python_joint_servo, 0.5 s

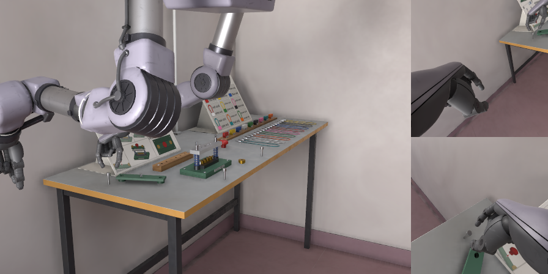R joints 11 -4 70 15 -48 -25, 518 -184 70, -3 8 -100, 94 33 -1, 19, tips 15 22 125, 22 69 126, 5 44 74, -11 41 66, -27 38 59. L joints -23 22 119 31 -57 -4, 354 300 181, -3 -14 -99, -97 26 0, 15, tips 15 -25 124, 22 -67 126, 5 -44 74, -11 -40 66, -27 -38 59. Torso joints 674. Base. Camera -472 890 496, 48 -85 -23, -87 -50 0
right.servo_j([0.186, -0.071, 1.220, 0.269, -0.835, -0.434])
right.gripper.move(0.019)
right.move_thumb(0.015, 0.022, 0.125)
right.move_index(0.022, 0.069, 0.126)
right.move_middle(0.005, 0.044, 0.074)
right.move_ring(-0.011, 0.041, 0.066)
right.move_little(-0.027, 0.038, 0.059)
left.servo_j([-0.398, 0.389, 2.070, 0.545, -1.003, -0.078])
left.gripper.move(0.015)
left.move_thumb(0.015, -0.025, 0.124)
left.move_index(0.022, -0.067, 0.126)
left.move_middle(0.005, -0.044, 0.074)
left.move_ring(-0.011, -0.040, 0.066)
left.move_little(-0.027, -0.038, 0.059)
torso.move(0.674)
base.move(0.000, 0.000, 0.000)

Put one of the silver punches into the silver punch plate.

right.servo_j([0.198, -0.078, 1.198, 0.266, -0.823, -0.437])
right.gripper.move(0.010)
right.move_thumb(0.016, 0.027, 0.124)
right.move_index(0.022, 0.066, 0.126)
right.move_middle(0.005, 0.044, 0.075)
right.move_ring(-0.011, 0.040, 0.066)
left.servo_j([-0.399, 0.390, 2.070, 0.547, -1.002, -0.078])
left.move_thumb(0.015, -0.026, 0.124)
left.move_index(0.023, -0.067, 0.126)
